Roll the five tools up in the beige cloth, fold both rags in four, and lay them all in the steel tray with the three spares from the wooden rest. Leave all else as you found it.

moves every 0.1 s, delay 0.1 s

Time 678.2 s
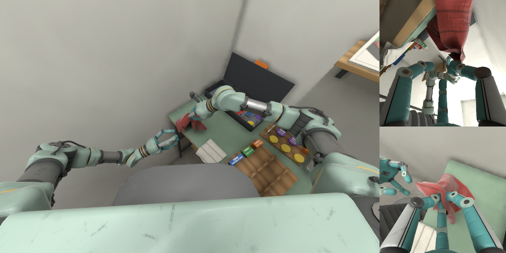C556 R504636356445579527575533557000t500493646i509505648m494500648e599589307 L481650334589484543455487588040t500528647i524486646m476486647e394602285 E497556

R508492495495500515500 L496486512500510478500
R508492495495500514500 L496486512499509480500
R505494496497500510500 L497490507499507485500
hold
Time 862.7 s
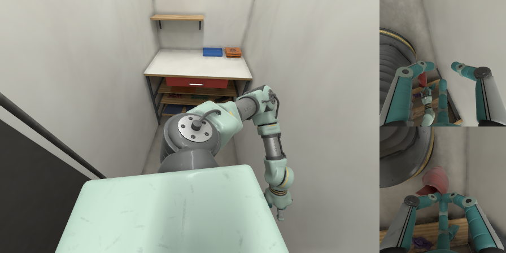C548 R552743155510599509574499433000t500489644i506503642m496504642e495638150 L597670278530591471593479530040t500528647i524486646m476486646e560572346 E584548

R499472500e501473500 L500472500e501473499
R499473500e501473501 L500472500e501473499
R499473500e502473501 L499472500e501473499
R500474500e503473501 L499474500e501475499
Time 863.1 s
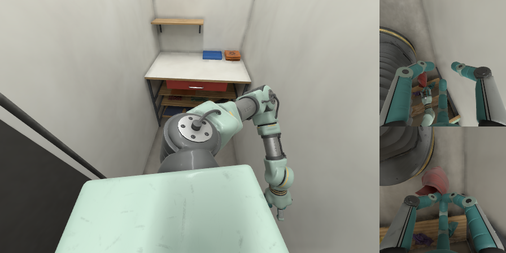C548 R549744151510599509573499432000t500489644i506503642m496504642e492639146 L595671274530591470593479529040t500528647i524486646m476486646e559573342 E584548

R500478500e506474502 L499478499e501478498
R500485500e506481502 L499485499e501485497
Re505489502
hold
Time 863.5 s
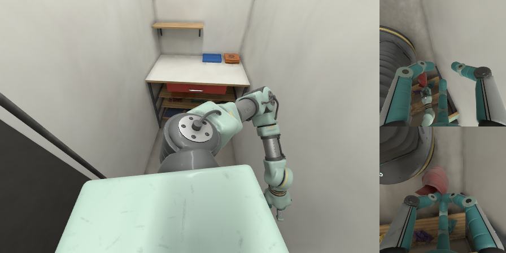C548 R552746156510599509573499432000t500489644i506503642m496504642e495639151 L596673279530591470593479530040t500528647i524486646m476486646e560574347 E584548

hold
hold
hold
hold
